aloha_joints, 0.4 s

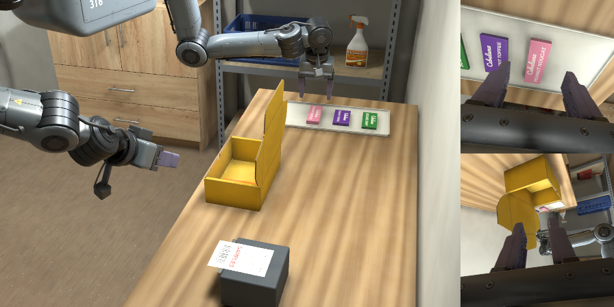R joints 55 79 -90 128 -29 15 41, 313 -158 229, 3 81 -58, -100 3 -1, 33. L joints -8 14 22 105 18 -103 70, 341 518 109, -6 20 -98, -95 -32 0, 71. Torso joints 559. Base. Camera 923 -836 784, -47 71 -52, 84 54 -2
[-0.136, 0.248, 0.388, 1.839, 0.309, -1.803, 1.226, 0.76, 0.954, 1.375, -1.564, 2.231, -0.498, 0.268, 0.710, 0.35, 0.559, 0.000, 0.000, 0.000]

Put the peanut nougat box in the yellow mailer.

[-0.132, 0.226, 0.427, 1.777, 0.304, -1.735, 1.185, 0.72, 0.954, 1.376, -1.564, 2.231, -0.499, 0.269, 0.710, 0.35, 0.559, 0.000, 0.000, 0.000]
